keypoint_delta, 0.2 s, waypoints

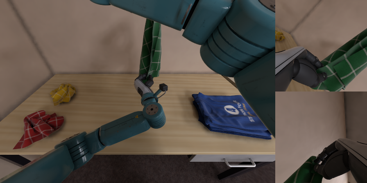R 58 -40 482, 57 47 68, 30 -88 36, 0, tips 17 41 123, 23 56 125, 4 56 125. L 57 270 436, 47 0 88, 88 0 -47, 0, tips 15 -44 122, 21 -54 124, 4 -52 123. Base. Head 0 40. Camera 1342, 0 64 77, 100 0 0

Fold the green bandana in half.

R500500500499504498501496501t502522490i497482492m501492496 L500500500t503481491i499514494m501505498
